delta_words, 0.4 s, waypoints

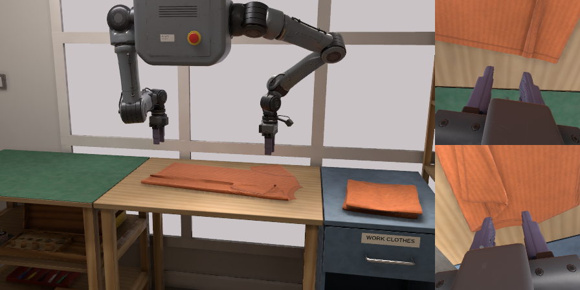R 225 506 1934, 0 100 0, 33 0 94, 41. L -277 506 2124, 0 100 0, -34 0 -94, 40. Base. Camera 1478, 0 24 97, 100 0 0

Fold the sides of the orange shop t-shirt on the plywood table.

R left 12 near 26 tipaway 0 B525493500
